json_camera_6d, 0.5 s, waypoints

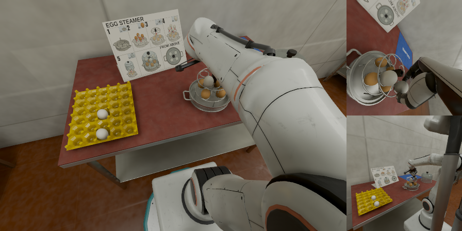R 226 -163 633, 56 55 62, 16 -81 56, 23, tips 21 36 176, 22 97 178, 9 64 89, -14 61 79, -31 60 72. Base. Camera 566, 0 -60 -80
{"arm": {"position": [0.226, -0.163, 0.633], "rotation": [-0.814, 0.215, 0.540, 0.161, -0.809, 0.565], "gripper": 0.023, "thumb": [0.021, 0.036, 0.176], "index": [0.022, 0.097, 0.178], "middle": [0.009, 0.064, 0.089], "ring": [-0.014, 0.061, 0.079], "little": [-0.031, 0.060, 0.072]}, "base": [0.000, 0.000, 0.000]}

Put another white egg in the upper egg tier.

{"arm": {"position": [0.226, -0.158, 0.640], "rotation": [-0.814, 0.215, 0.539, 0.162, -0.808, 0.566], "gripper": 0.027, "thumb": [0.021, 0.034, 0.177], "index": [0.022, 0.099, 0.178], "middle": [0.009, 0.064, 0.089], "ring": [-0.014, 0.062, 0.079], "little": [-0.031, 0.059, 0.072]}, "base": [0.000, 0.000, 0.001]}
